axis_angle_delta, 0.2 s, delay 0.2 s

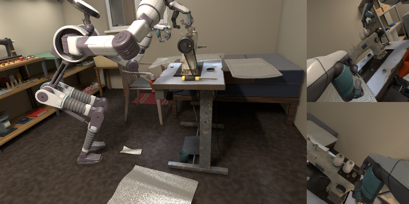R 833 -272 1056, 1 2 -100, 96 -27 0, 14, tips 24 34 133, 26 83 136, 8 55 93. L 782 137 947, 24 -25 -94, -65 68 -34, 14, tips 24 -34 133, 26 -82 135, 8 -55 93. Base. Camera 522 -1602 1132, 6 92 -39, 99 -10 -8

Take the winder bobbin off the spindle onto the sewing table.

right position: 0.5 0.4 0.2; rotation: -0.87 0.05 -0.49 1.2; gripper: 1.5; thumb: 0.0 0.0 0.0; index: 0.0 0.0 0.0; middle: 0.0 0.0 0.0
left position: 0.0 0.0 0.1; rotation: -0.48 -0.81 -0.34 0.1; gripper: 1.4; thumb: 0.0 0.0 0.1; index: 0.0 0.0 0.0; middle: 0.0 0.0 0.0
base: 0.0 0.0 0.0
